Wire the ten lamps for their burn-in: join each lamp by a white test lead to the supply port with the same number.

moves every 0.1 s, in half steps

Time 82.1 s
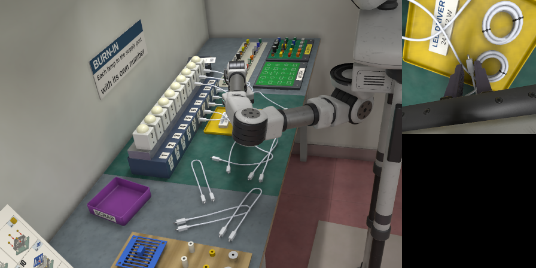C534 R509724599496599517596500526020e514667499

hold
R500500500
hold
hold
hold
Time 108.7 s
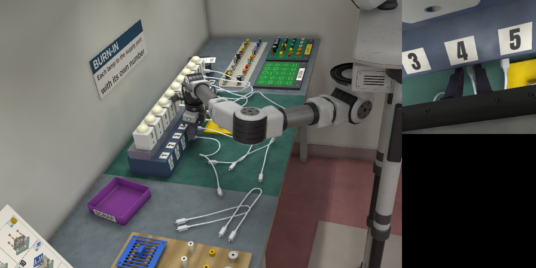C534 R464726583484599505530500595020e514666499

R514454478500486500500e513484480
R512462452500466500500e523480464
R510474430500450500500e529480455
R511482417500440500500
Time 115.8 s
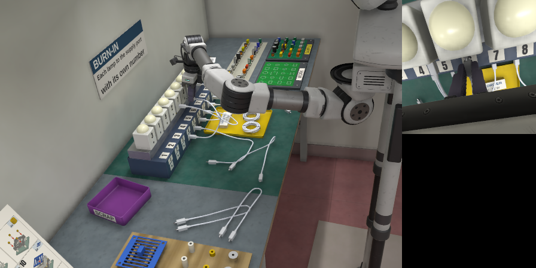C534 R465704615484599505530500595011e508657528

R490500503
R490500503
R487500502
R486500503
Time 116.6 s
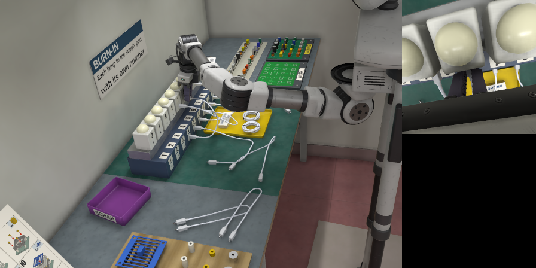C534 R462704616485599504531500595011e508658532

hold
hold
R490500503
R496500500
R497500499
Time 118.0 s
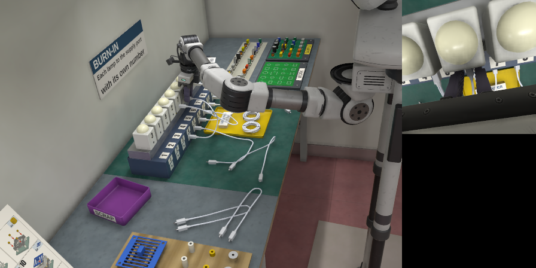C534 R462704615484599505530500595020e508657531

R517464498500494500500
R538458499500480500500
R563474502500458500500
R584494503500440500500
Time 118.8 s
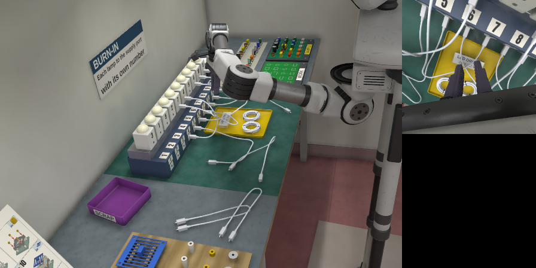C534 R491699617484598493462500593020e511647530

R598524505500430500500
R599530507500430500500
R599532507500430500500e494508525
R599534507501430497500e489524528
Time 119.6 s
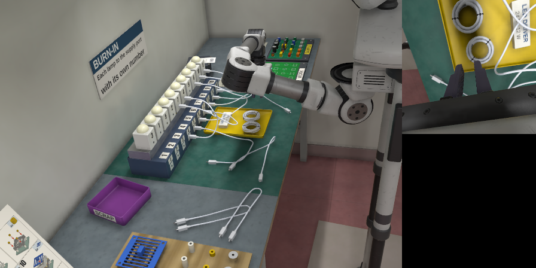C534 R532713619497599483402500519020e511646541

R598534505500428500500e491532531
R599534507500430500500
R597534508500430500500
R588530506500438500500e502504530
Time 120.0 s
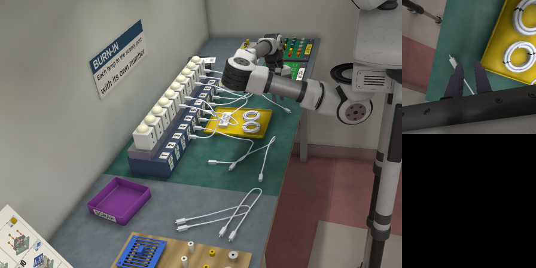C534 R553720620505598483404500471020e511649548

R569524504499450498500e494524525
R544514503501468497500e492532515
R519506502e494522505
R504502500500496500500
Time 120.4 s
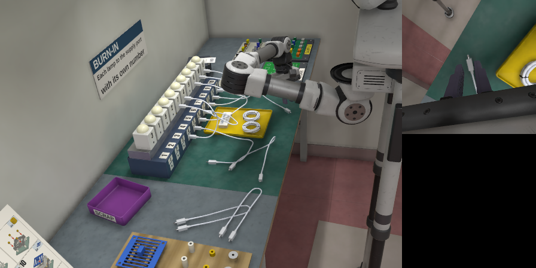C534 R560722621509598485412501453020e510654552

hold
hold
R498518505
R495538509
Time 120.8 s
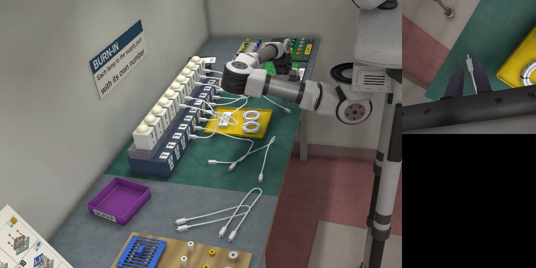C534 R560725621509598485412500453020e510654552

R496546511
R495542509
R498534505
R498528501
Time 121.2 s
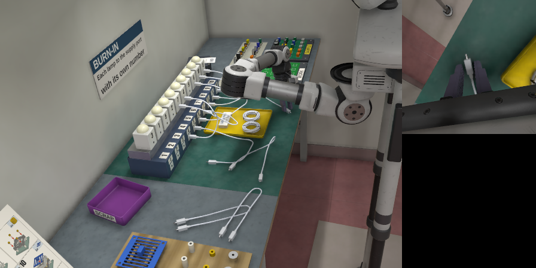C534 R560733623509598484412500453020e509659555

R500516500
hold
hold
R500500500500500500480
hold
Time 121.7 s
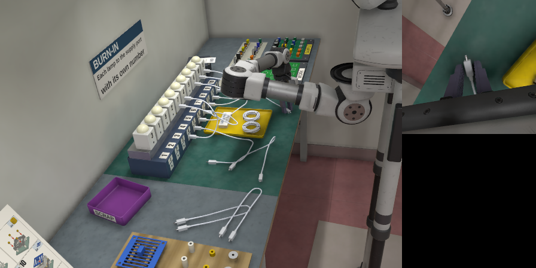C534 R560734623509598484412500453020e509660555

hold
hold
hold
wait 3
R495472498500504500500
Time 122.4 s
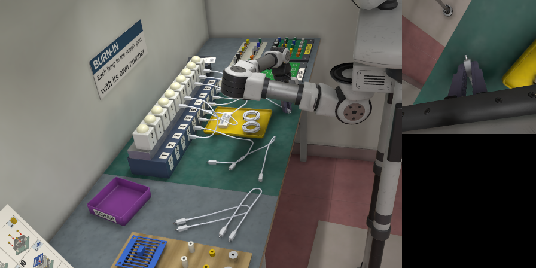C534 R560734623509598485412500453011e509660555

R487442495500512500500
R471422490500526500500
R453420485500540500500
R433424482500554500500
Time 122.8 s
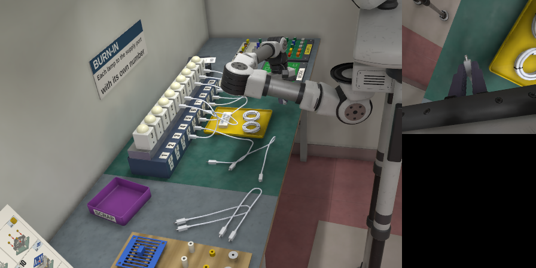C534 R554720621506599484405500468011e510654550

R421430479500562500500
R415440481500566500500
R415448486500566500500
R413458491500568500500
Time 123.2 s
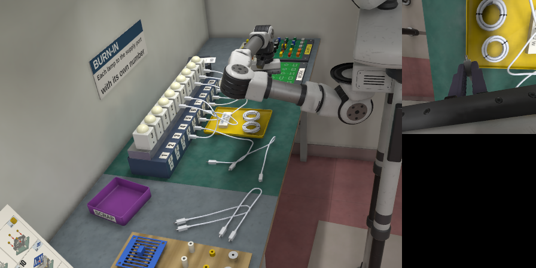C534 R537707617498599483401501513011e509652541

R412466494500568500500
R411472497500568500500e505486473
R412476498498568501500e507478474
R413478500501566502500
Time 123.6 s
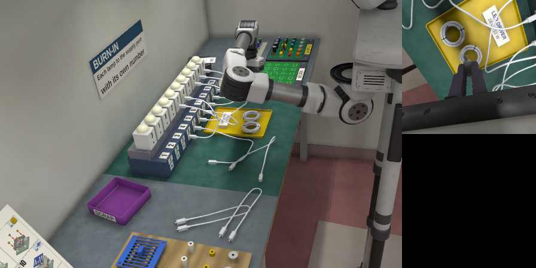C534 R519701616491599486418501557011e510650536

R415482504501566502500
R415488508500568500500
R419492513500568500500
R422498518500568500500
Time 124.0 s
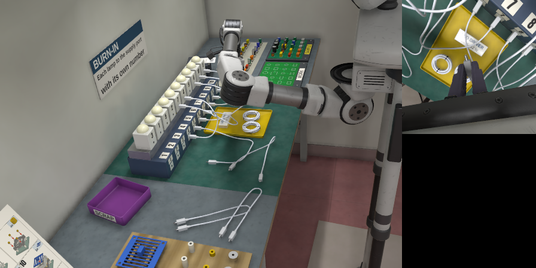C534 R501698618486599492453500588011e509653533

R422504523501568502500
R422508527501568502500
R425512528500566500500
R425514528500564500500
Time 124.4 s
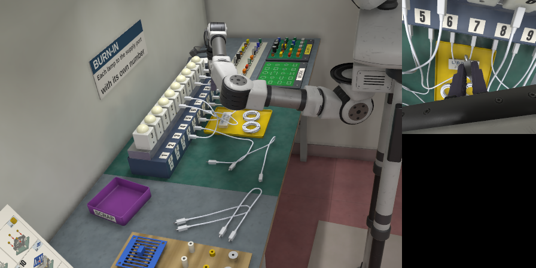C534 R485700623484599499499500600011e508658535

R425516528501558502500
R432518524501542502500
R445518520501524502500
R469512513500510500500
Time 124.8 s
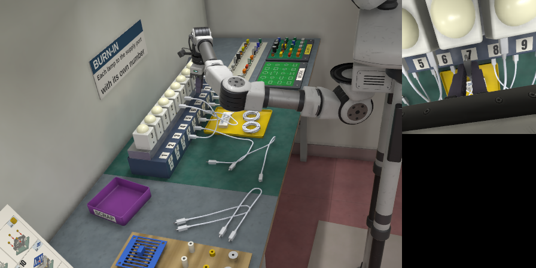C534 R472703628484599505529500596011e507662540

hold
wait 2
R500500500
hold
R498500501
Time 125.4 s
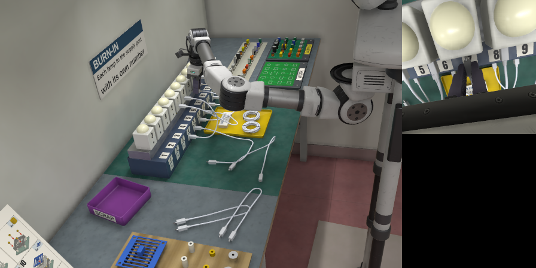C534 R470704629484599505530500595011e507662541

R496502502501500502500
R493502504
R490500503
R488498503
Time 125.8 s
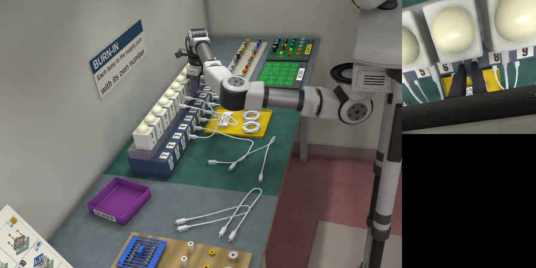C534 R469704629483598505530500595011e507662542

R487500504
R485500505
R480500505
R478500506
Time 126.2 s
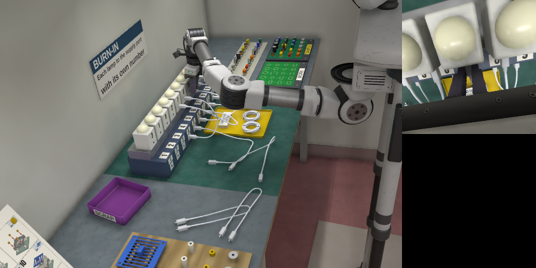C534 R467704630485599504530501595011e507662544

R478500506
R483500506
R485500505
R487500504
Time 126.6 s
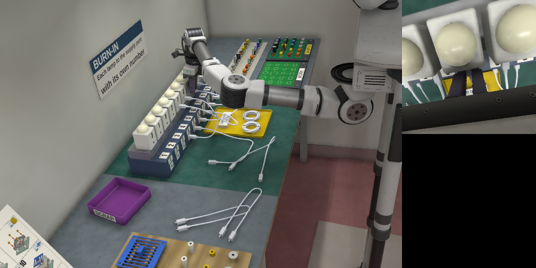C534 R466704630485599504531501595011e507662545

R492500502
R496500502
R500500500
R500500500
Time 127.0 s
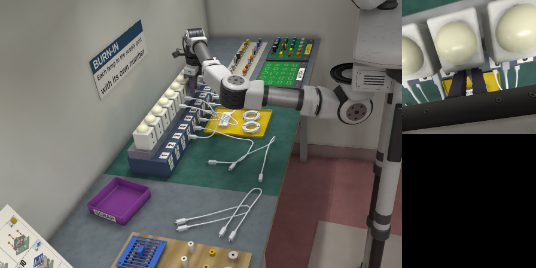C534 R466704630484599505530500595011e507662544

hold
hold
R500500500500500500510
R500500500500500500509
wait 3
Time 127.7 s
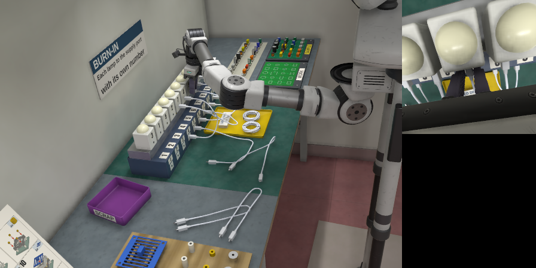C534 R466704630483598505530500595020e507662543

hold
R504486498
R510464493500498500500
R526456467500488500500
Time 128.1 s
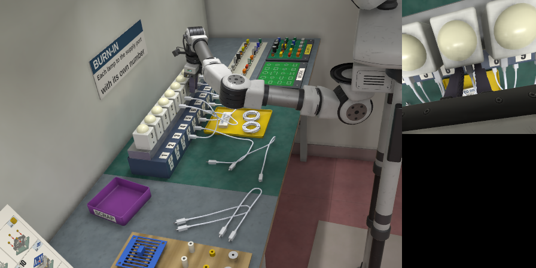C534 R467701629483598505530500595020e507660543

R544470432500472500500
R560488404500460500500
R569496391499452498500
R568502384499450498500e518498391
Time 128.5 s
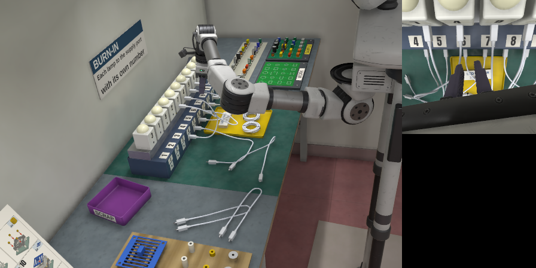C534 R478697612482598501505500600020e509657525

R564508380499448498500e525498392
R554522378499448498500e541476389
R544532376499448498500e550474389
R535544376499448498500e550496393
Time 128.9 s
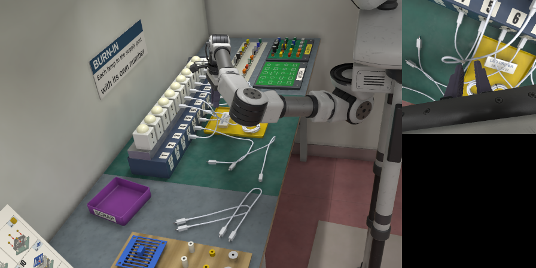C534 R489700588483598495470500595020e516653503

R526552376501450497500e551514399
R520556377499450498500e556520401
R520554377499450498500
R522554380499450498500
